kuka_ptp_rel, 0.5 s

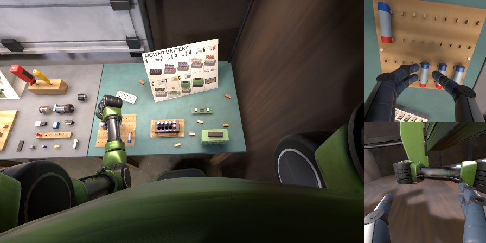R joints 0 -60 99 2 109 0, -1 -227 1275, -13 -2 99, -99 3 -13, 126, tips 0 -75 146, 12 74 147, -12 74 147. L joints 7 3 84 -40 -81 -97, 479 339 905, 0 0 -100, 8 100 0, 25, tips 0 22 146, 12 -20 147, -12 -21 147. Torso joints 814. Base. Head -7 68. Camera 87 -7 1794, 37 -4 -93, -12 -99 0

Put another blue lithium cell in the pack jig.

L: PTP_REL {A1 -0.06, A2 0.16, A3 -3.23, A4 -0.39, A5 2.65, A6 1.72}
L: GRIP(24.8)
